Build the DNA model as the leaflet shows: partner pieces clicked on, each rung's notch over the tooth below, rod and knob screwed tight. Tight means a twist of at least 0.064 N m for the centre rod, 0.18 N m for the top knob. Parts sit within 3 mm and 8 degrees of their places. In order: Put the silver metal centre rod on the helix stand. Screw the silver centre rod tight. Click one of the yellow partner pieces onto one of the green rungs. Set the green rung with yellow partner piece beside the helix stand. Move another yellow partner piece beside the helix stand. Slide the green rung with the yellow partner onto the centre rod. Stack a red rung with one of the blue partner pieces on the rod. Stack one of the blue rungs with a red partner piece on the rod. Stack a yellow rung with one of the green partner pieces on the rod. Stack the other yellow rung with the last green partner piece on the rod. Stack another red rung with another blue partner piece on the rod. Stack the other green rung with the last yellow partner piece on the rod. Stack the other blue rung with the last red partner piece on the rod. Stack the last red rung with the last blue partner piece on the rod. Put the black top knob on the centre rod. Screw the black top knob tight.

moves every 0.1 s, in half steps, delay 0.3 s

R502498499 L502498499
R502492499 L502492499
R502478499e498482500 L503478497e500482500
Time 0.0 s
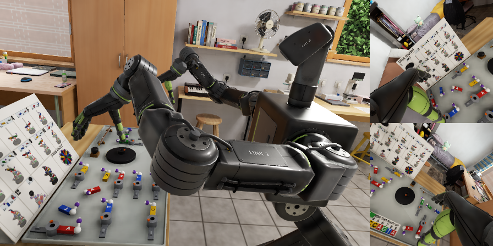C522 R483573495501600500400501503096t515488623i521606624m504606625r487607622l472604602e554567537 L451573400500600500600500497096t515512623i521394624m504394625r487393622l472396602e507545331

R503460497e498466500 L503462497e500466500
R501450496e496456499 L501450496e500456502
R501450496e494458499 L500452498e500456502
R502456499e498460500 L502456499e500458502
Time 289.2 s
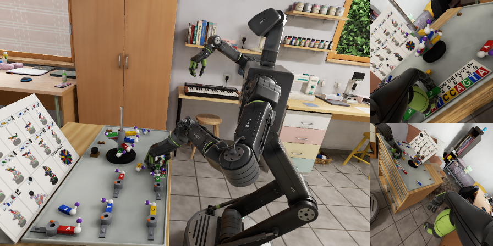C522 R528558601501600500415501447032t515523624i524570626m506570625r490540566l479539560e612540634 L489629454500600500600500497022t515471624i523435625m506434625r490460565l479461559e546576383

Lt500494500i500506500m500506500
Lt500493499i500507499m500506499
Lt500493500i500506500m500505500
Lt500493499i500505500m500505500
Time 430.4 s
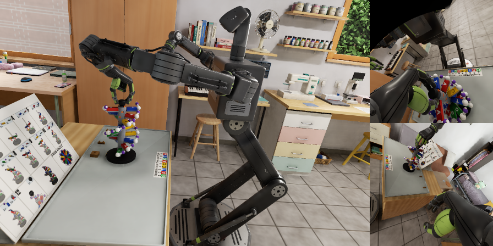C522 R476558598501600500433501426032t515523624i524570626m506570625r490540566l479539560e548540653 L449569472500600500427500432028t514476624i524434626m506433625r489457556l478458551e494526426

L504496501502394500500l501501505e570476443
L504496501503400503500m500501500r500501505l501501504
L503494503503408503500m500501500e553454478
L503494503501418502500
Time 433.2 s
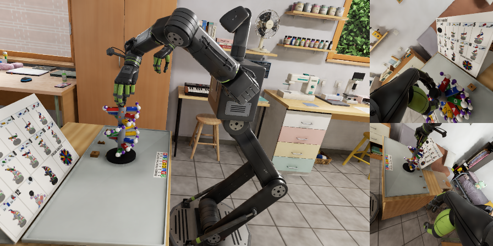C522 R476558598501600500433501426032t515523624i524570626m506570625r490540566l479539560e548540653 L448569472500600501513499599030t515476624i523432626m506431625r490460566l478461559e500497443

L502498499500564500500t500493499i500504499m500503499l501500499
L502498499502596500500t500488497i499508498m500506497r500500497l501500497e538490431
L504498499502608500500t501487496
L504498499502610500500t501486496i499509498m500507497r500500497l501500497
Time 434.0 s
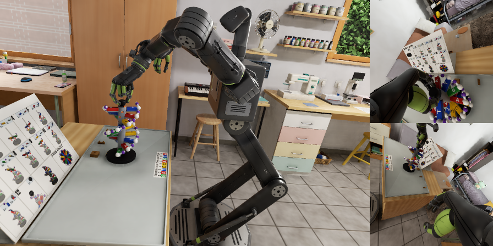C522 R476558598501600500433501426032t515523624i524570626m506570625r490540566l479539560e548540653 L449569472501600501583499555023t516472624i524434625m506435625r490460563l479461556e509498424

L504498499500586500500r500499497l500500498
L504498499502580500500e509556465
L505498497502578499500r500499498l500499498e496576468
L503498495502578499500e484578480
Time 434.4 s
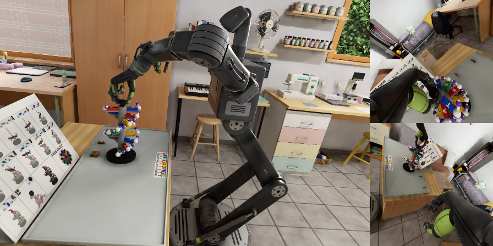C522 R476558598501600500433501426032t515523624i524570626m506570625r490540566l479539560e548540653 L449569472500600500598500482023t515472624i524434625m507435625r490460560l479461554e519507407

L503498497502580499500
L505498497500584498500t502485496r500499499l500499499
L506498499500592498500
L504498499500598498500
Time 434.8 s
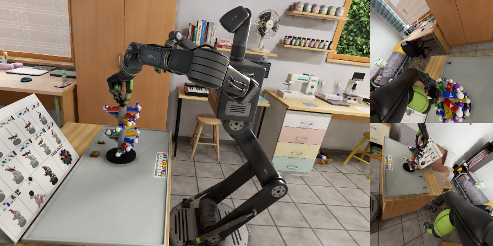C522 R476558598501600500433501426032t515523624i524570626m506570625r490540566l479539560e548540653 L449569472499600500570501429023t515472624i524434625m507435625r490459557l478460552e519521401

L502498499500604498500r500498499l500499500e434514558
L502498499500608500500
L502500499500610500500t502488497i499508498m499506498
L503498497500604500500t502490497i499507498e440502586
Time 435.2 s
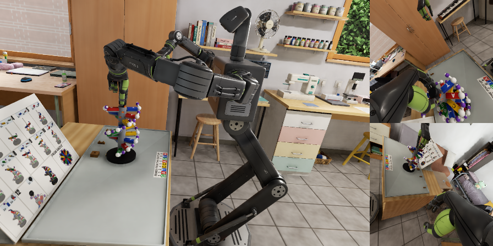C522 R476558598501600500433501426032t515523624i524570626m506570625r490540566l479539560e548540653 L449569471500600500510500400023t515472624i524434625m507435625r490458556l478459551e509529406

L503498497500584500500t502489497
L505498497500568500500
L505500495498562500500t501489497m501505498e478480554
L503500495498544500500e487464544
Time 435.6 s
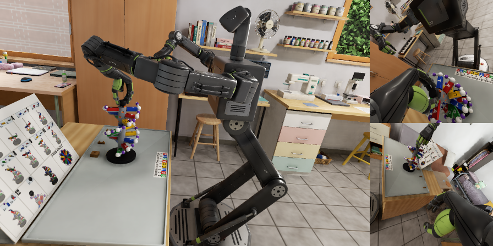C522 R476558598501600500433501426032t515523624i524570626m506570625r490540566l479539560e548540653 L448569472500600501435501424023t515472624i524434625m506435625r490457556l478458551e495530423

L503498495498520500500t501487497i499507498
L503498495t502485496i499508498m500506498
Lt502483495i499509497m500507497
Lt502484496i499508498
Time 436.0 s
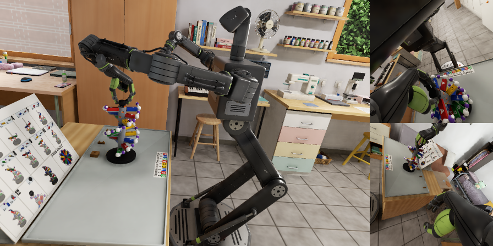C522 R476558598501600500433501426032t515523624i524570626m506570625r490540566l479539560e548540653 L448569472500600501408500460023t515473624i524435625m506436625r490457556l478458551e490526434

L501498496500496502500t501492498i499504499m500503499
L501498496500492502500t500501500i500499500m500499500
L501498494500464500500t500503500i500498500m500498500
L504498493500422500500t501504500i500496500m500496500e530498437
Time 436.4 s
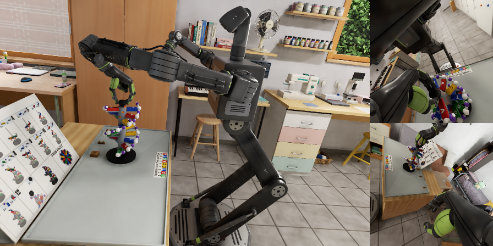C522 R476558598501600500433501426032t515523624i524570626m506570625r490540566l479539560e548540653 L448569472500600501407501463023t515473624i524435625m506435625r490457556l478458551e490526435

L505498495500396502500t501506500i500493500m500493500r500502502l501501502e548494413
L505498497500388500500t500504500m500493500r500501504l500501503
L504498499502388500500m500495500r500502507l501502506e569488414
L502496500502388500500m500499500l500501504
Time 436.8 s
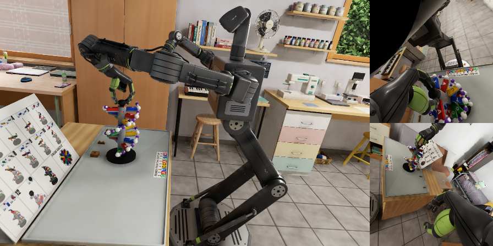C522 R475558598501600500433501426032t515523624i524570626m506570625r490540566l479539560e548540653 L448569472500600500422500438029t515476624i524432625m506432625r490457556l478458551e493526428

L503496503502392500500r500500504l500500503
L503496503503398503500r500500502l500500502e565472452
L503496503503404503500r500500502
L504496501504414501500e546446489
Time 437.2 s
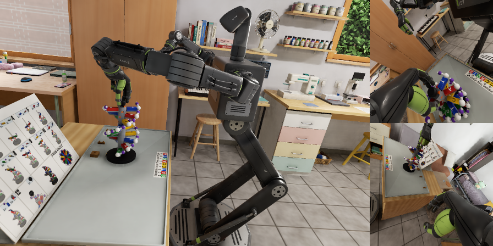C522 R476558598501600500433501426032t515523624i524570626m506570625r490540566l479539560e548540653 L449569471500600499493499400039t515480624i524426625m506425625r490459562l478460556e507523410

L502496500502422500500r500501502l500500501
L501496502500426502500
L503498503500426502500
L504498501502426500500l501501501e501454529
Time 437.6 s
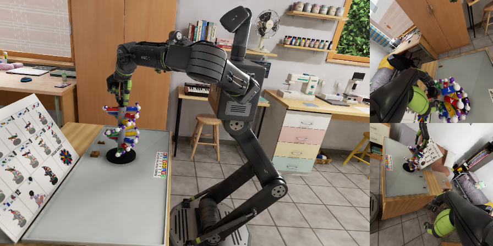C522 R476558598501600500433501426032t515523624i524570626m506570625r490540566l479539560e548540653 L449569472501600500560500420039t515480624i524426625m506426625r490459565l478460558e519515403

L502498500502424500500e484482525
L500498500500416500500e465502526
L500498500500410500500
L500498502500402500500
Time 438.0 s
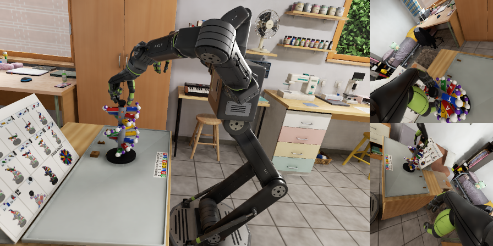C522 R476558598501600500433501426032t515523624i524570626m506570625r490540566l479539560e548540653 L449569472500600501594500465039t515480624i524426625m506426625r490460566l478460559e522502408

L500498502500394500500
L500500500500390498500
L500498498499390498500e451484599
L502498499499390498500
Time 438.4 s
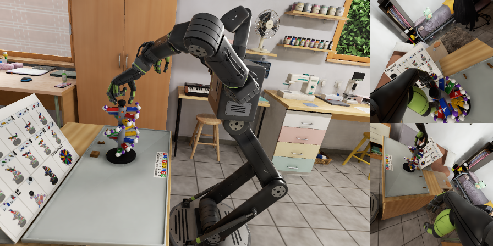C522 R476558598501600500433501426032t515523624i524570626m506570625r490540566l479539560e548540653 L449569472500600501595500531039t515480624i524426625m506426625r490460566l479461559e513499418

L502498499500398498500
L502500499500436498500e476508548
hold
hold
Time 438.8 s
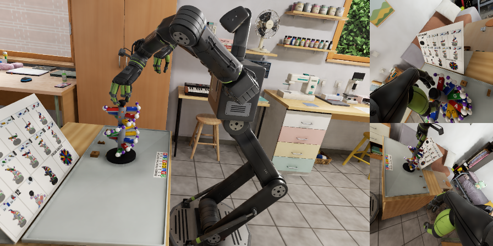C522 R476558598501600500433501426032t515523624i524570626m506570625r490540566l479539560e548540653 L448569472500600501541499591039t515480624i524426625m506426625r490460566l479461559e503496438

L504498499500500500500
hold
hold
hold
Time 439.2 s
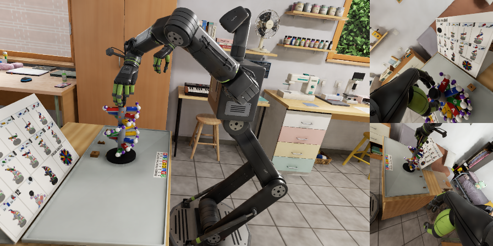C522 R476558598501600500433501426032t515523624i524570626m506570625r490540566l479539560e548540653 L448569472500600501514499599039t515480624i524426625m506426625r490460566l479461559e500497444

hold
Lt500496500i500504500m500505500
hold
Li500504500m500505500
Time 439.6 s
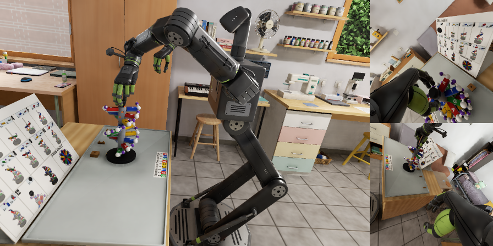C522 R476558598501600500433501426032t515523624i524570626m506570625r490540566l479539560e548540653 L448569472500600501513499599039t515480624i524426625m506426625r490460566l479461559e500497444

Lt500497500i500504500m500505500
Li500504500m500505500
Lt500497500i500504500m500505500
Lt500497500i500504500m500499499
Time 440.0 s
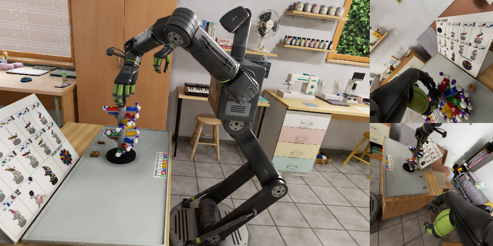C522 R476558598501600500433501426032t515523624i524570626m506570625r490540566l479539560e548540653 L448569472500600501513499599030t515476624i524431625m506432625r490460566l479461559e500497444

Lt500501500i500502500m500499499
L502498499500526500500t500495499i499502499m500505498r500500499
L502498499500570500500t501489497i499505498m500508498r500500497l500500497
L504498499502600500500l501500497e539492427
L504498499502608500500t501489497i499506498r500500497
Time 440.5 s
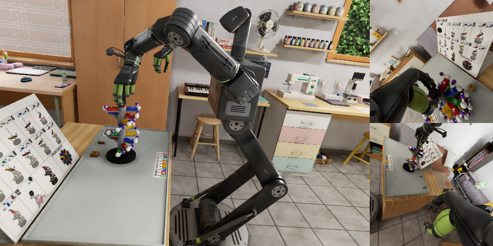C522 R476558598501600500433501426032t515523624i524570626m506570625r490540566l479539560e548540653 L448569472500600501513499599026t515475624i524434626m506433625r490460566l479461559e500497444

L504496499502608500500t500487497m499507498r500500497l501499497e548516407
L504498499502610500500t499486496i499508498m499508497
L504498499501606502500t499484496i499509498m500509497r500500497l500500498e550542407
L507496498501598502500r500500497l500500498
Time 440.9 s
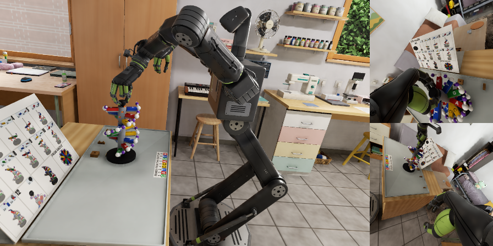C522 R476558598501600500433501426032t515523624i524570626m506570625r490540566l479539560e548540653 L448569472501600501572499570024t516473624i524435625m507435625r491460563l479461557e507496429

L507496498502592500500l500500498
L505498497502584500500r499499498l500499498
L502498499502580500500
L504498499502578499500e492570473
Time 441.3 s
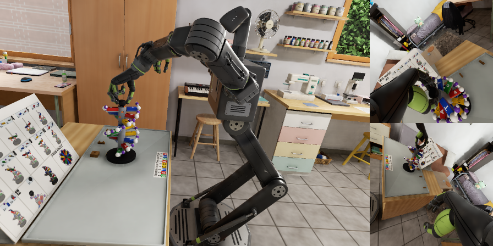C522 R476558598501600500433501426032t515523624i524570626m506570625r490540566l479539560e548540653 L449569472500600500600500497023t516472624i524434625m506434625r491460560l479460554e517505410

L505498497502580499500m499510496r500499499l500499499e482578481
L503498495500582498500
L503498497500584498500
L503498497500590498500r500499499
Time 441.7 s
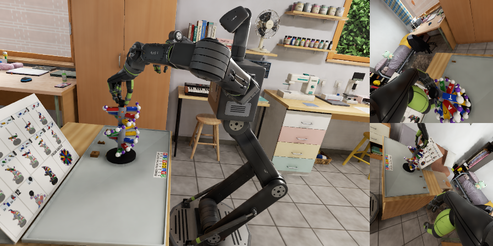C522 R476558598501600500433501426032t515523624i524570626m506570625r490540566l479539560e548540653 L449569472499600500579501439023t515472624i524435625m506434625r490459558l479459552e519517402

L503498497500598498500
L503498497502604500500e434512558
L501500496502608500500
L501500496500610500500
